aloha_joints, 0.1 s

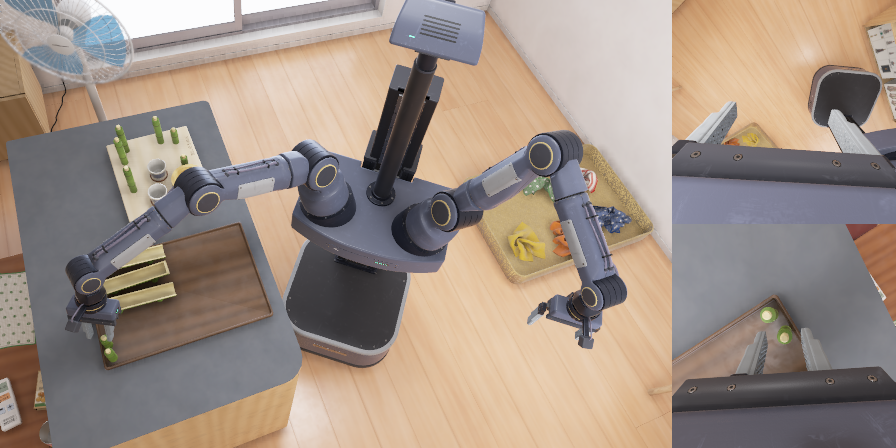R joints 35 60 -3 32 1 64 -50, 618 -576 101, 30 6 -95, 19 -98 0, 40. L joints 40 2 0 95 -16 71 -36, 306 497 275, 0 0 -100, 0 -100 0, 110. Torso joints 536. Camera 938 -37 1509, -51 -4 -86, -27 95 12
[0.704, 0.029, 0.004, 1.663, -0.282, 1.232, -0.635, 1.00, 0.611, 1.045, -0.058, 0.561, 0.012, 1.120, -0.879, 0.36, 0.536]

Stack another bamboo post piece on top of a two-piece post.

[0.704, 0.030, 0.005, 1.662, -0.282, 1.233, -0.634, 1.00, 0.614, 1.059, -0.057, 0.563, 0.013, 1.104, -0.880, 0.36, 0.536]
